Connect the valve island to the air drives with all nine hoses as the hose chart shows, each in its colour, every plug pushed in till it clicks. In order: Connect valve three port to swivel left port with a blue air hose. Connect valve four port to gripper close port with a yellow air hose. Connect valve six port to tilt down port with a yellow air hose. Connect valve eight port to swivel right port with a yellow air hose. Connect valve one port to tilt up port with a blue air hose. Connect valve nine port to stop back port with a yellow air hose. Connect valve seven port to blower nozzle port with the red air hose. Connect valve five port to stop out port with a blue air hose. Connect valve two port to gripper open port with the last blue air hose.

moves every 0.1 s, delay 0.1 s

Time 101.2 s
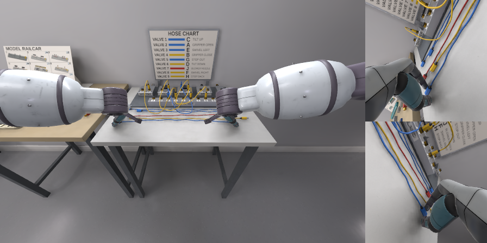C540 R567599370557582503503494600007t520539653i523579655m509555593e630510296 L413597370442582503501505400008t520462653i523421655m509446593e352517283 E500540

Ri501494500 Li500504500
Rt502504500i501493499 Lt501496500i500500501
Rt501504500i500498499 Lt501495500i500499500
Rt501504500
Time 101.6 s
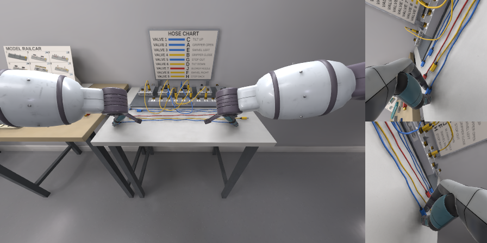C540 R567599370557582503503494600001t520543653i524573655m509555593e631510296 L413597370442581504501505400002t520458653i524424655m509446593e352517283 E500540

Rt501500500i500498500 Lt501496500
Rt502503499i501493499m500500499 Lt501495500
Rt502504499i501492498m500499496
Rt501505499i501492498 Lt501499500
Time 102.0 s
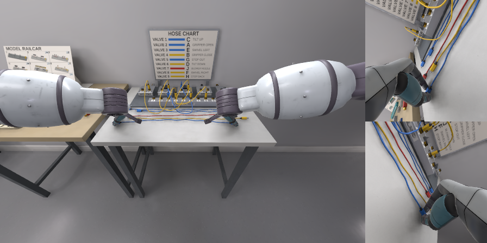C540 R567599370557582503503494600000t521544653i524572655m509555592e631510296 L413598370442581504501505400000t520454653i523423655m509446593e352517283 E500540

Rt501505499m500500496 Lt502497499i501504499m500500499
Rm500500496 Lt502495498i501506498m500500496
Rt501506498m500500496
Rm500500496 Li501506499m500500496
